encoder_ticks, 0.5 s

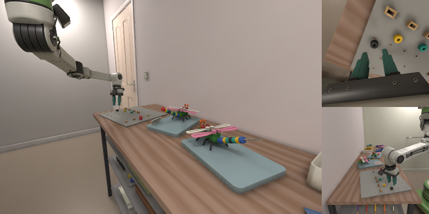R joints -56 71 85 47 -78 -91 158, 843 268 73, -18 -11 -98, 52 -86 0, 33. Torso joints 518. Base. Camera 157 -778 325, 75 62 -23, 63 -77 -1
1411,2859,3021,2578,1164,1009,3844,33,518,0,0,2048

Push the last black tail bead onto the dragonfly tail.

1427,2834,3019,2535,1179,1036,3869,33,518,0,0,2048
